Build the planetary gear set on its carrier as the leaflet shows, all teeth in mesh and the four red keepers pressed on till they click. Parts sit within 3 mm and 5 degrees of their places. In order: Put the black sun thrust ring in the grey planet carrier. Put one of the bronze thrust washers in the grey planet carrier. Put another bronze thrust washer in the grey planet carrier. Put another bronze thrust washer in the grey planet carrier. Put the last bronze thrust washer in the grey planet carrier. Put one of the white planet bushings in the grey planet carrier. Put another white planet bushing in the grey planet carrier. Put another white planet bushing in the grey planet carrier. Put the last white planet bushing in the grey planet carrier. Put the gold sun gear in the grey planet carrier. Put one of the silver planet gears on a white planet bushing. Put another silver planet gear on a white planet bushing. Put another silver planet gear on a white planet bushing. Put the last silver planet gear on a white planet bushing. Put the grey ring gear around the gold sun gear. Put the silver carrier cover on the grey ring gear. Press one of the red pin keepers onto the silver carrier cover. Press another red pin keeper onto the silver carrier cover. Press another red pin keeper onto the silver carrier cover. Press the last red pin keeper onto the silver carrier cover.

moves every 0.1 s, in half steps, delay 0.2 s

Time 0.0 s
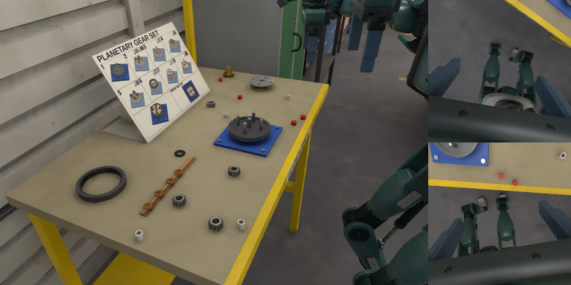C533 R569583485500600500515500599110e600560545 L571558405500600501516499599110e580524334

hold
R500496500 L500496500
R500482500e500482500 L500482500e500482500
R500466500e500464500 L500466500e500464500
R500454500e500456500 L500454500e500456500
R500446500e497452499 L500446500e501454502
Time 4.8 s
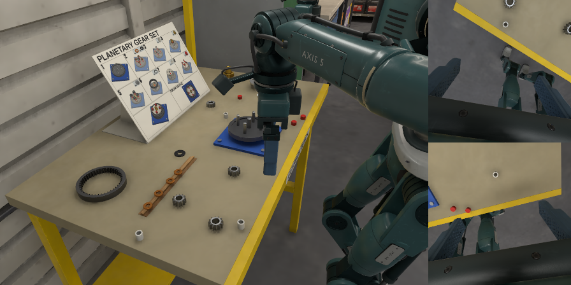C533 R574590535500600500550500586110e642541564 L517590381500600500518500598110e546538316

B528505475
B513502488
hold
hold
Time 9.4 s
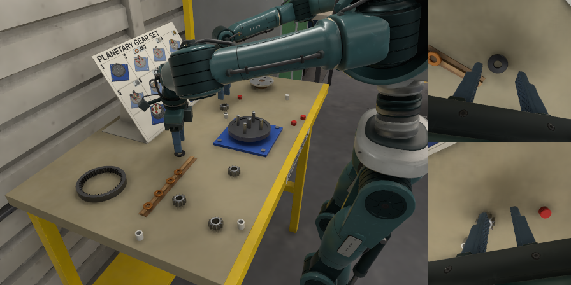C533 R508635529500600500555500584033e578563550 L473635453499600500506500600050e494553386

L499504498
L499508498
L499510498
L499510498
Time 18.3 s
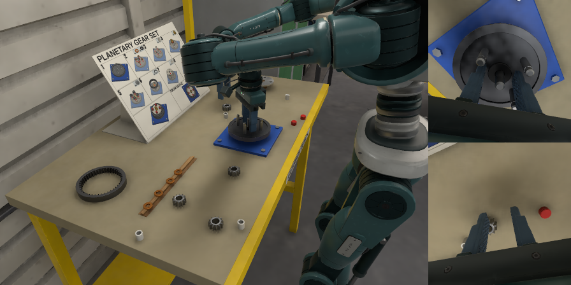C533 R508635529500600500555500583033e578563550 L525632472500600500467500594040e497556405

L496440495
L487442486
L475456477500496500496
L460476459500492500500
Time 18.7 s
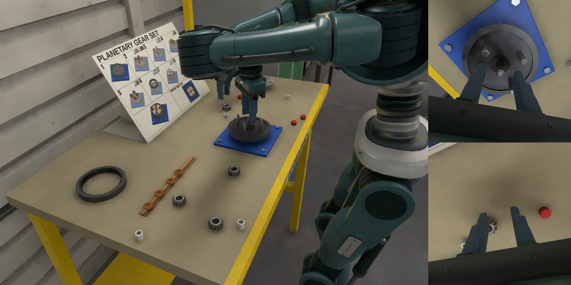C533 R508635529500600500555500583033e578563550 L524621470500600500467500594040e496550402

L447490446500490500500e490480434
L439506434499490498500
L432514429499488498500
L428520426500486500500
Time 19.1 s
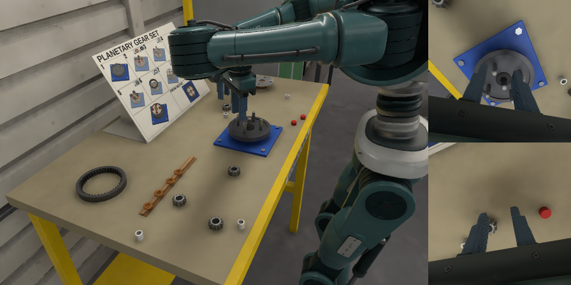C533 R508635529500600500555500584033e578563550 L513618459500600500460500592036e494546388

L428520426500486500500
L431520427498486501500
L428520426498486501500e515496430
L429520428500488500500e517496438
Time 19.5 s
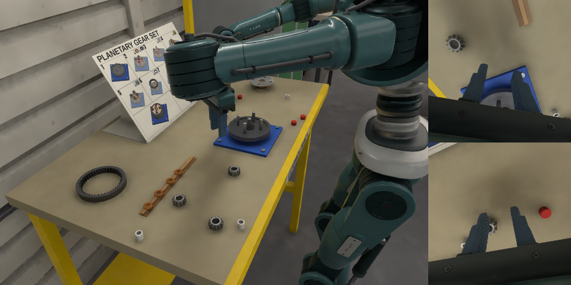C533 R508635529500600500555500583033e578563550 L498622443500600500451500587036e496548370

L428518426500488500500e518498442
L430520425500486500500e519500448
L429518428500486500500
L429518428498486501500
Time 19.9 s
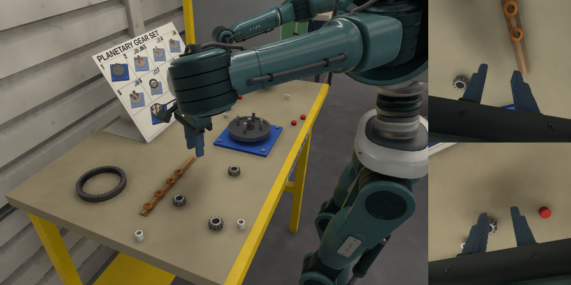C533 R508635529500600500555500583033e578563550 L482626426501600500442500582036e500547357

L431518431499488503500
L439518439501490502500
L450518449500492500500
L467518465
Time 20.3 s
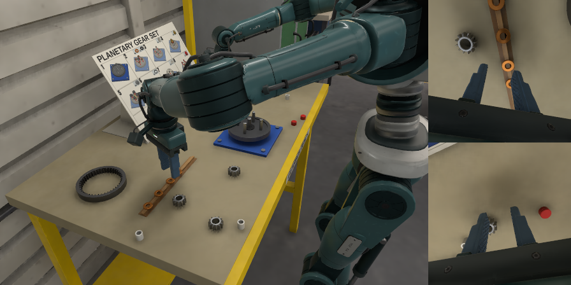C533 R508635529500600500555500583033e578563550 L467630411500600500435500576036e503548350

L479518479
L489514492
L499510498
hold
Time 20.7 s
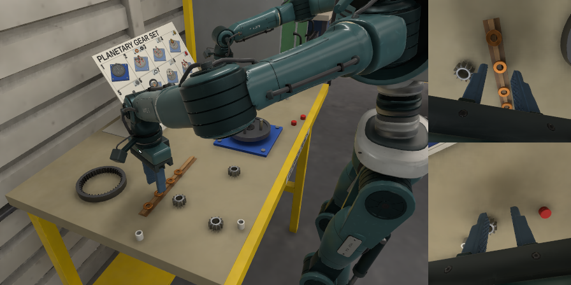C533 R508635529500600500555500583033e578563550 L462634406500600500434500575036e503550350

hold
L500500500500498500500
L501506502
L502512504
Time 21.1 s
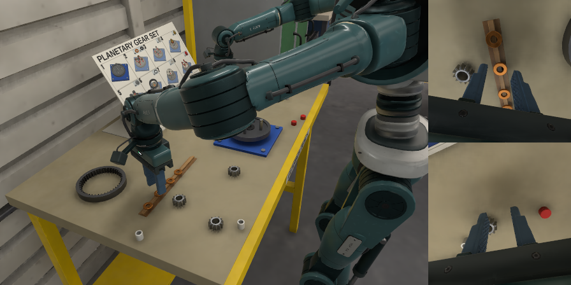C533 R508635529500600500555500583033e578563550 L462635406500600500434500575036e503550350

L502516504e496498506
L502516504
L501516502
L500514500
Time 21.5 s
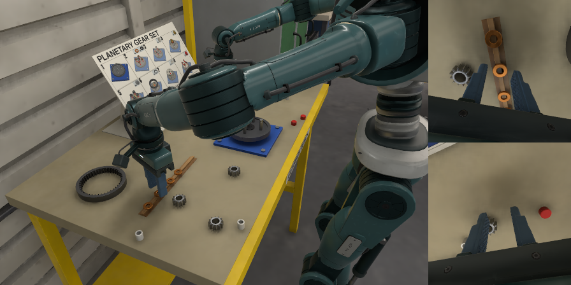C533 R508635529500600500555500584033e578563550 L463638406500600500433500574036e503551351

L500510500
L500504500500500500476
hold
hold
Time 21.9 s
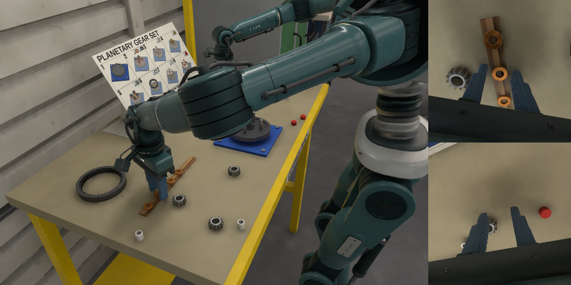C533 R508635529500600500555500583033e578563550 L463640406500600500433500575031e502552352

hold
L500498500
L504490505
L510480511500502500500
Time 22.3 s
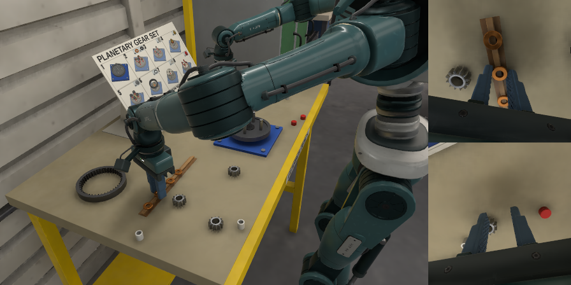C533 R508635529500600500555500583033e578563550 L463640406500600500433500575022e502551352

L525472532500508500500
L542470555500518500500
L555472571500530500500
L561476579500538500500
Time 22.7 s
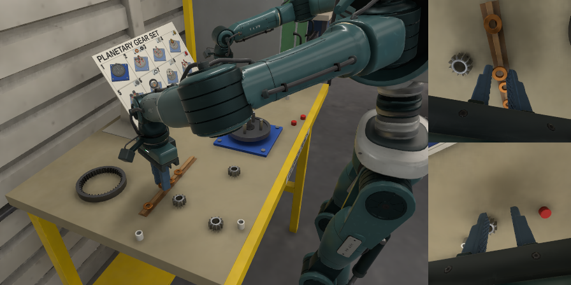C533 R508635529500600500555500583033e578563550 L468634413500600500439500579022e502550353

L565478582500542500500e480488545
L565476582500544500500
L564476580500544500500
L564476580501546497500
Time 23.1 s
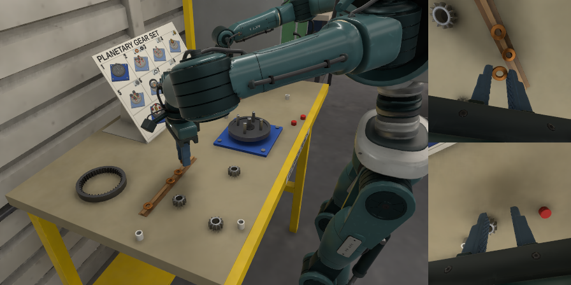C533 R508635529500600500555500583033e578563550 L482629431499600500466500594022e498548362

L565476582499546498500
L565478582500546500500
L565478582500546500500e490492576
L564476580502544499500e495490580
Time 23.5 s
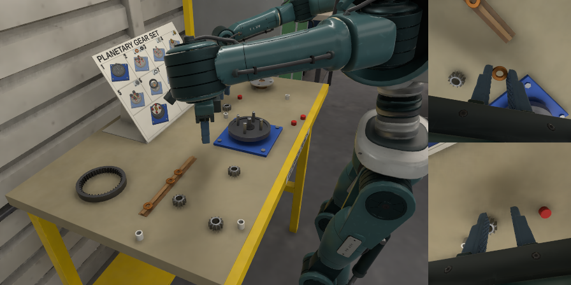C533 R508635529500600500555500583033e578563550 L496624449500600500500500600022e494548377

L564478580502544499500e500490587
L561480579500542500500
L555488571500534500500
L545498556502524499500
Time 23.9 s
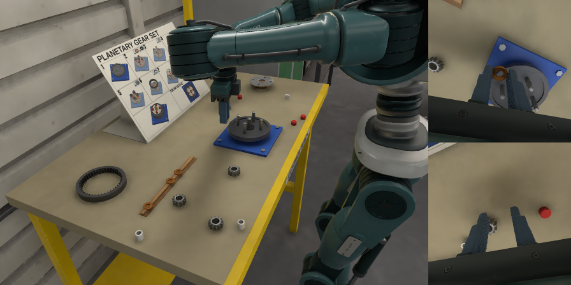C533 R508635529500600500555500583033e578563550 L510619467500600500533500594022e494546395

L532512538502514499500
L514522520
L505518506
L501510502500500500500
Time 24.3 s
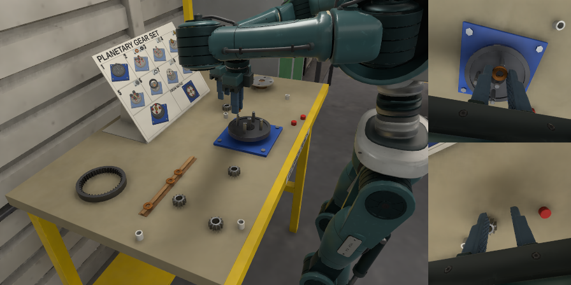C533 R508635529500600500555500583033e578563550 L517621476500600500544500590022e496548405

L500504500
hold
hold
hold
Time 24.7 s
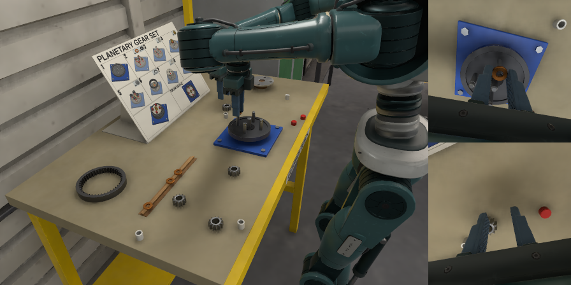C533 R508635529500600500555500583033e578563550 L517623476500600500544500590022e496549406

L498502501
L498504501
L500506500
L500510500
L500512500
L500510500
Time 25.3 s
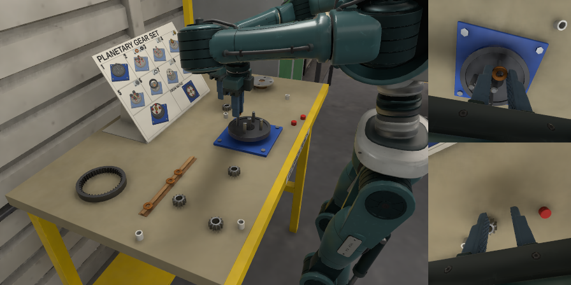C533 R508635529500600500555500583033e578563550 L517624476500600500544500590022e496550406

L500512500
L500512500
L500512500
L500514500
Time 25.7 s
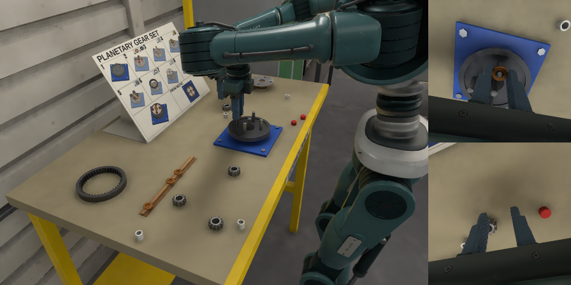C533 R508635529500600500555500583033e578563550 L517626476500600500544500590022e497551406

L500514500
L500510500
L500510500
L500510500
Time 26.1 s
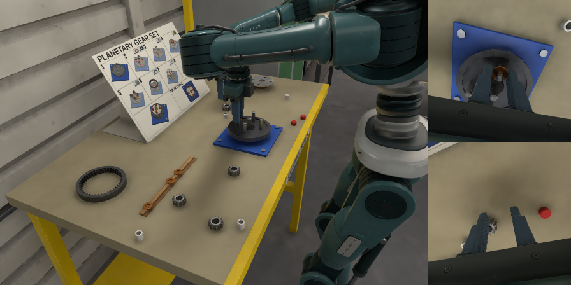C533 R508635529500600500555500583033e578563550 L517629476500600500544500590022e497553406

L500510500
L500510500e501496506
L500512500e501496506
L500510500e501504502
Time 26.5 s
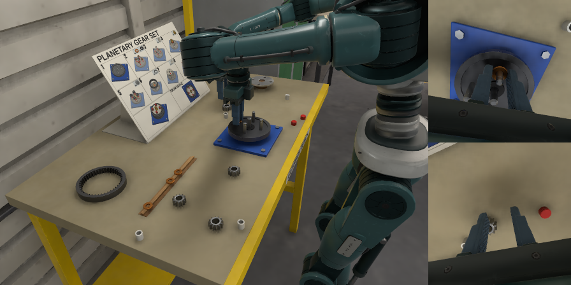C533 R508635529500600500555500583033e578563550 L517631476500600500544500590022e497553407

L500510500
L500508500
hold
hold
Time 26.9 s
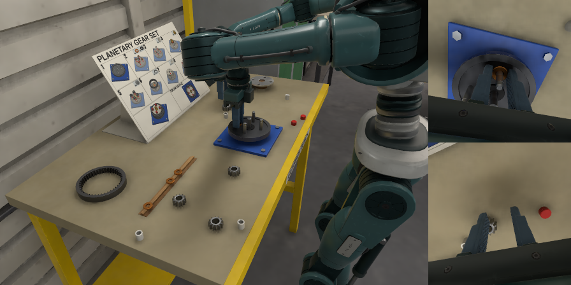C533 R508635529500600500555500583033e578563550 L517633476500600500544500590022e497554407

L500504500500500500515
L500504500500500500506
hold
hold
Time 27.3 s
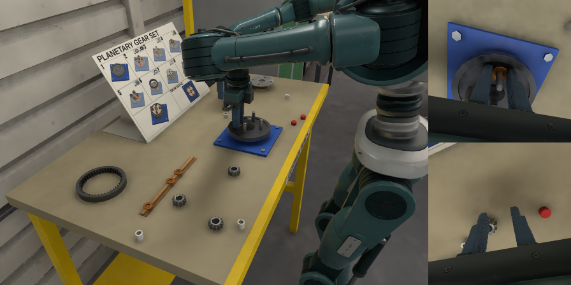C533 R508635529500600500555500583033e578563550 L517633475500600500543500590029e497554407

L498502501
L498492501
L498476501
L500454500
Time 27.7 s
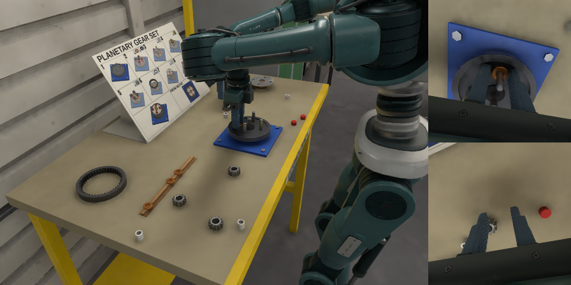C533 R508635529500600500555500583033e578563550 L517632476500600500544500590028e497554407

L498440496
L489442487
L482454473
L471470459
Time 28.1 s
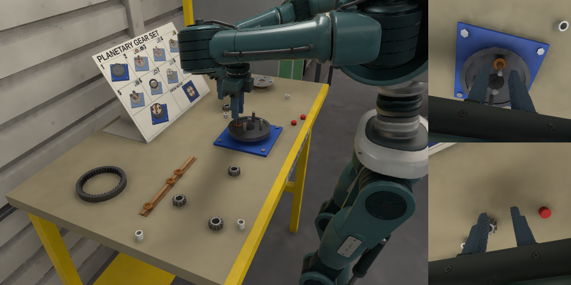C533 R509635529500600500555500583033e578563550 L516621474500600500544500590028e496548404

L458486445500500500508e490482438
L450502433e493490430
L443512423e495494418
L441518420
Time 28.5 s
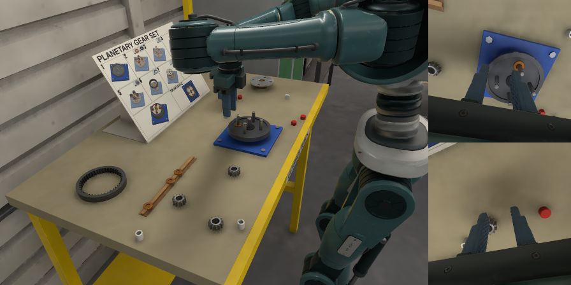C533 R508635529500600500555500583033e578563550 L507617463500600501544499590036e494544391

L438516419
L439518416497500499500
L440518418
L441518420e517498429
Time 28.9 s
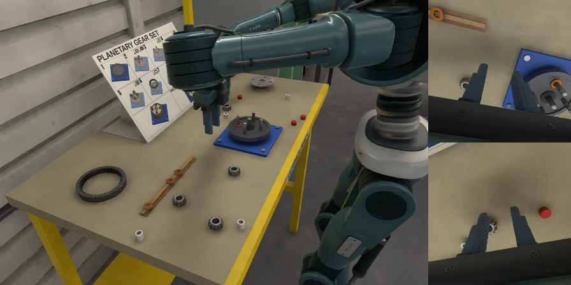C533 R508635529500600500555500583033e578563550 L494621445500600500544500590036e495545372

L440518418e518498438
L441518420e520500441
L441518420e521502447
L438516419e521502452
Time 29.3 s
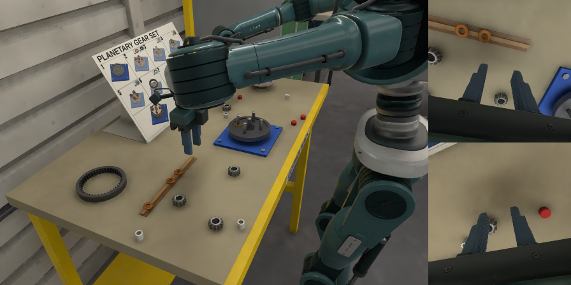C533 R508635529500600500555500583033e578563550 L481625427500600500544500590036e499545358

L439516421e521500456
L441518420e518502464
L443516423e515502472
L448516430e514506478
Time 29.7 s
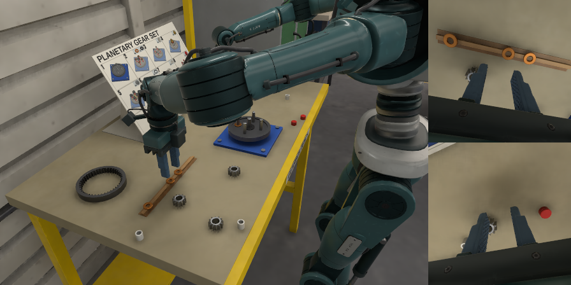C533 R508635529500600500555500584033e578563550 L468629409500600500544500590036e503546349

L459516444e507504488
L471518463
L481518478
L493514490
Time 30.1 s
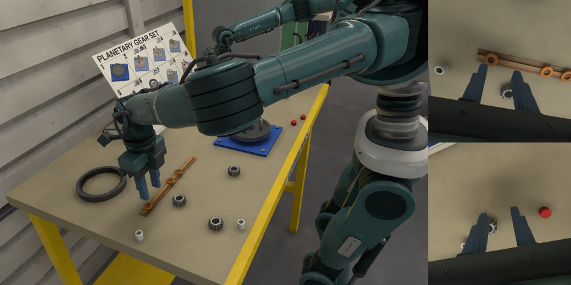C533 R508635529500600500555500584033e578563550 L459633397500600500544500590036e505547346

L498508496
hold
hold
hold
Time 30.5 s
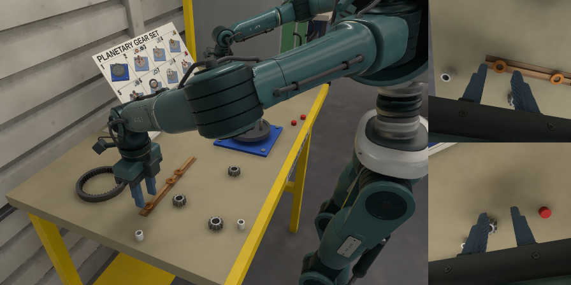C533 R508635529500600500555500583033e578563550 L458635396500600500544500590036e505548346

L500508500
L500516500
L498520501
L498518501
L500516500
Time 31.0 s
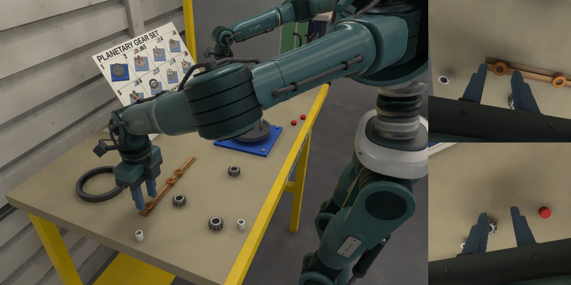C533 R508635529500600500555500583033e578563550 L458637396500600500544500590036e505549347

L500514500
L500510500
L500504500
hold
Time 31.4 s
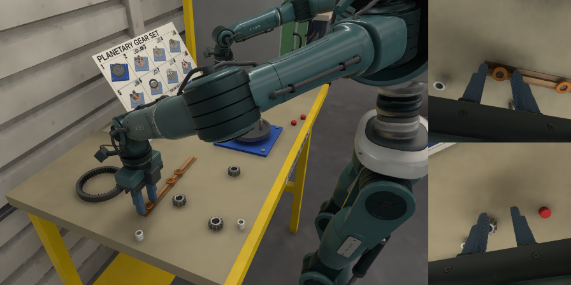C533 R509635529500600500555500583033e578563550 L457640396500600500544500590036e504550348

L500504500500500500476
hold
hold
hold
hold
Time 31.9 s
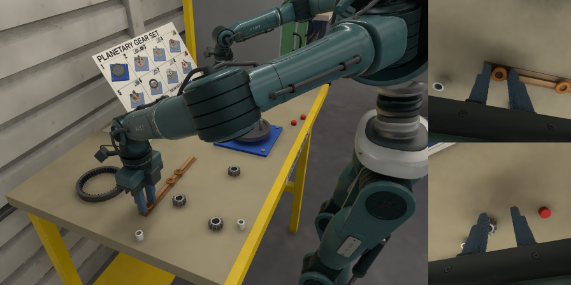C533 R509635529500600500555500583033e578563550 L457640396500600500544500590022e504550348

hold
L502502499
L503494501
L510484506
L528474524
L546472544
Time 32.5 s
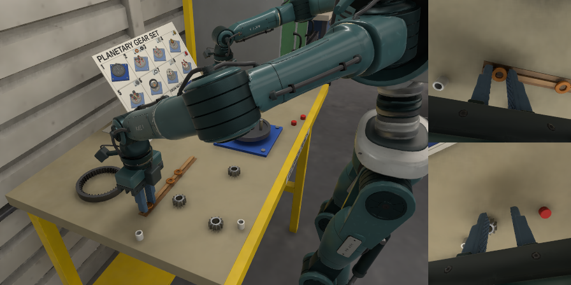C533 R508635529500600500555500583033e578563550 L458639396500600500544500590022e505550347

L562474559
L570478566e491486513
L574480569
L573482567
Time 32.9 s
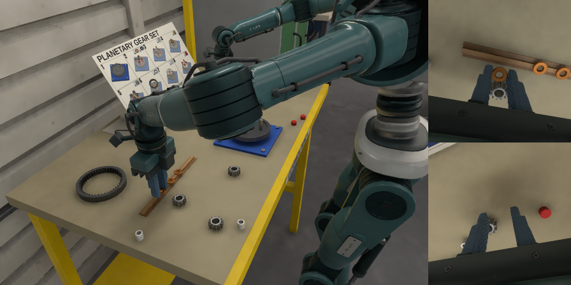C533 R508635529500600500555500583033e578563550 L469634406500600500544500590022e504547348

L573482567
L574480569
L572480569
L573482567e479496553
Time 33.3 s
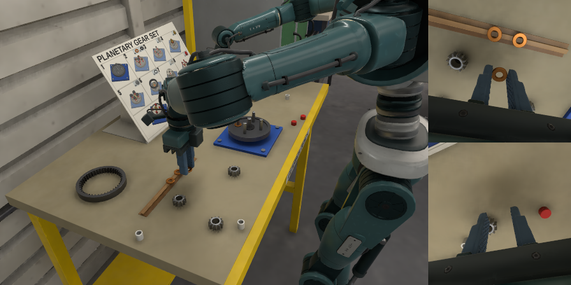C533 R508635529500600500555500583033e578563550 L485629421500600500544500590022e501547354

L573482567
L574482569
L574480569
L574480569
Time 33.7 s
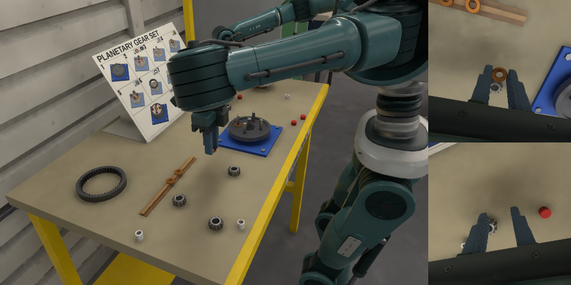C533 R508635529500600500555500583033e578563550 L501625436500600500544500590022e496547367

L572480569e489498581
L571482568e494498588
L570482566e499498589
L568486562
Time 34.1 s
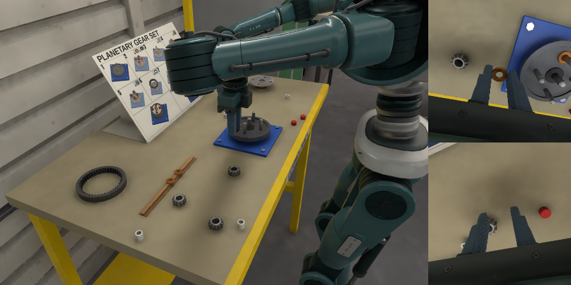C533 R508635529500600500555500583033e578563550 L517621451500600500544500590022e494547385

L561494557
L550504547
L530514530
L516522514
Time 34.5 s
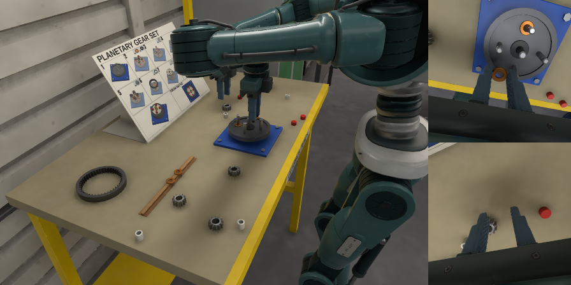C533 R508635529500600500555500583033e578563550 L531619464500600499544500590022e495549402

L506518504
L501510502
hold
hold
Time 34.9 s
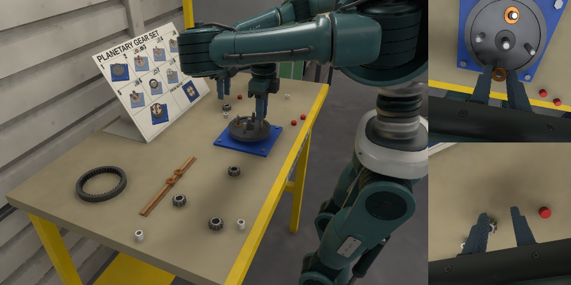C533 R508635529500600500555500583033e578563550 L534622467500600500544500590022e496551404

hold
hold
L497504499
L498506501
L498510501
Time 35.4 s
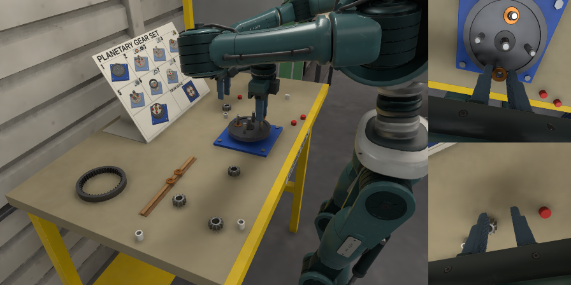C533 R508635529500600500555500583033e578563550 L534623467500600500544500590022e496551404

L500510500
L500510500
L500510500
L500512500
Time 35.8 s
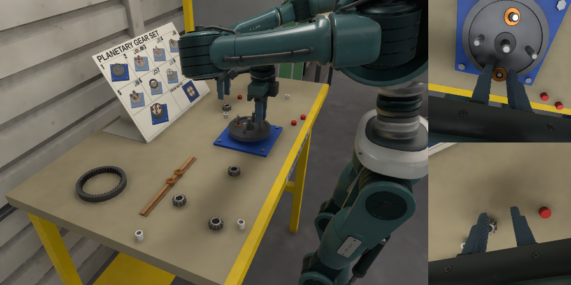C533 R508635529500600500555500583033e578563550 L533625468500600500544500590022e496553404

L500512500
L500510500
L500510500
L500512500
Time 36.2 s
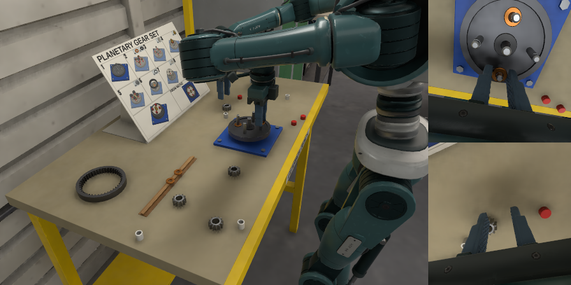C533 R508635529500600500555500583033e578563550 L533628468500600500544500590022e497554405

L500512500
L500510500
L500510500
L500510500
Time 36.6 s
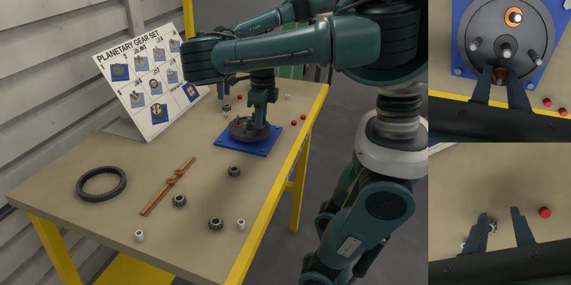C533 R508635529500600500555500583033e578563550 L533630468500600500544500590022e497555405

L500510500
L500510500
L500510500
L500508500
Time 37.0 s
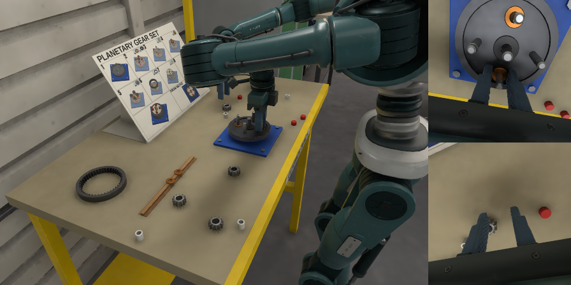C533 R508635529500600500555500583033e578563550 L533632468500600500544500590022e497557405

L500504500
hold
hold
L500500500
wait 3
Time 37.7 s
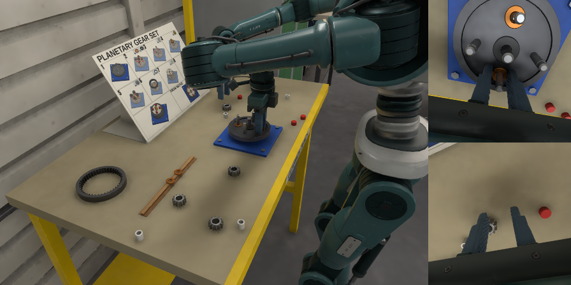C533 R508635529500600500555500583033e578563550 L533633468500600500544500590022e497557405

L500500500500500500515
L500500500500500500506
hold
hold
L500496500
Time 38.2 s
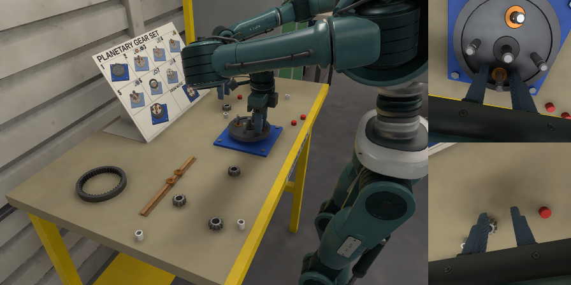C533 R508635529500600500555500583033e578563550 L534633468500600500544500590028e497557405

L500486500
L498468501
L497448499
L492438493500504500500
